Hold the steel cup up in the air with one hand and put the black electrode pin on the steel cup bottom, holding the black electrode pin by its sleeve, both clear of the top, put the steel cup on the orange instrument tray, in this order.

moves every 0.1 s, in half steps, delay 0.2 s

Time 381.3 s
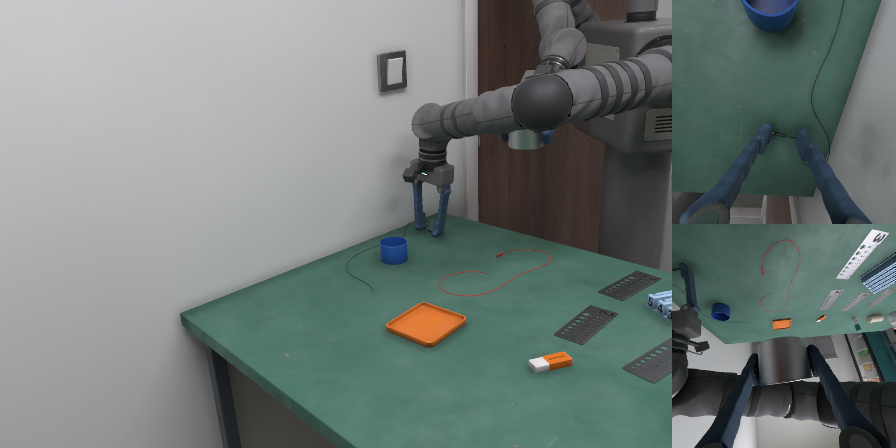C519 R589567555450559436579500438069e622464649 L544628591494600507437490577038e583543513

L504504496
hold
hold
hold
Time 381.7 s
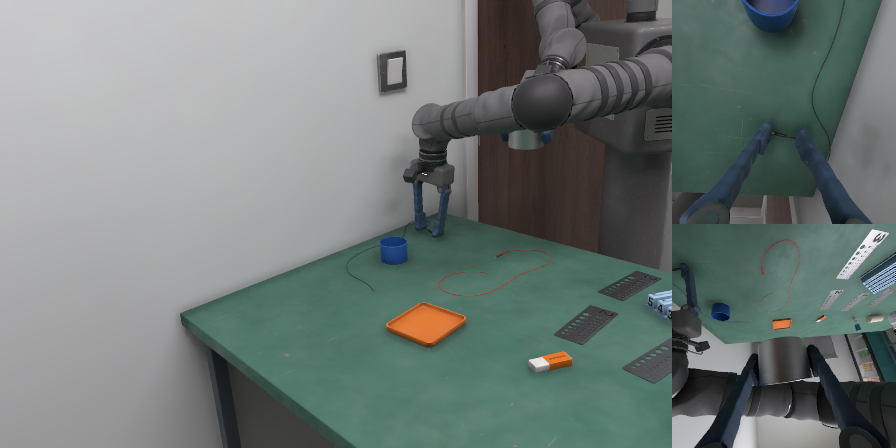C519 R589567555450559436579500438069e622464649 L545628590494600507437490577038e584543512

hold
L500504500498500498496
L500506500496500498500
L502506500494500495500
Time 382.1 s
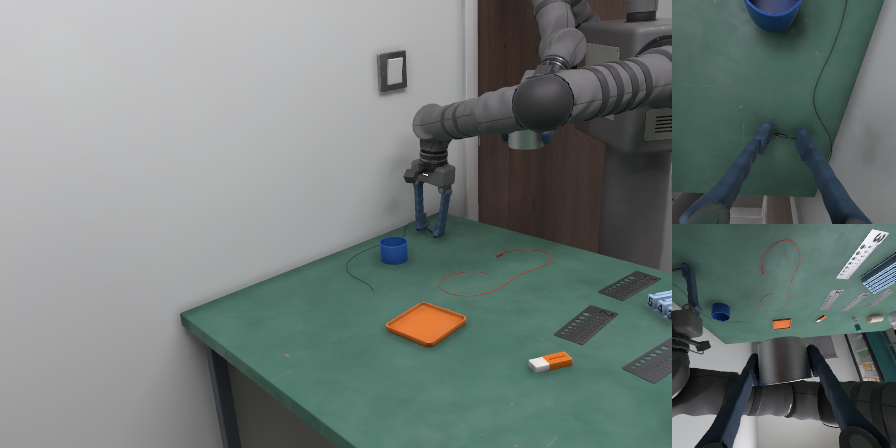C519 R589567555450559436579500438069e622464649 L545628590494600507437491577038e583543512

L502506498494500495500
L502506498496500496496
hold
hold
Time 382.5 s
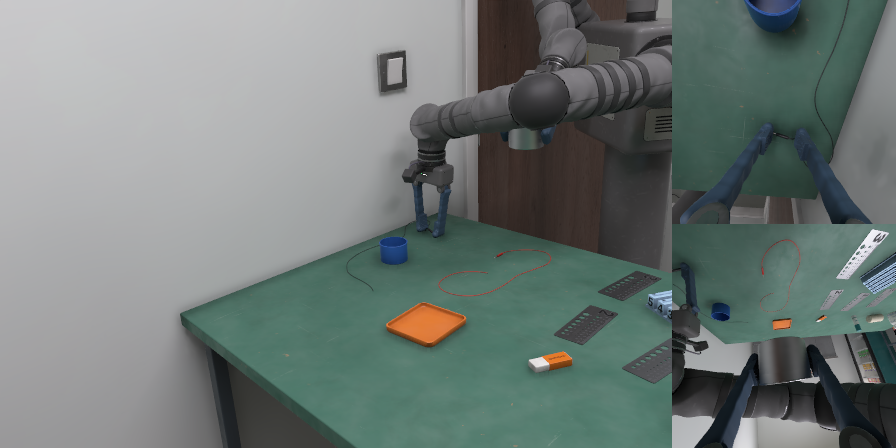C519 R589567555450559436579500438069e622464649 L545628590497600504436495577030e582542515

L502504498500500500496
hold
L502506498
L502506496
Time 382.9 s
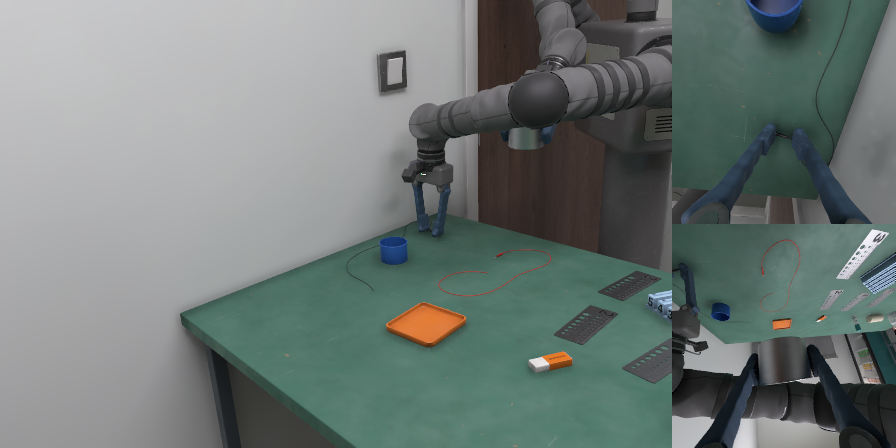C519 R589567555450559436579500438069e622464649 L545628590497600504436495577026e582542515

L504508496500500500496
hold
L502506498
L502506496
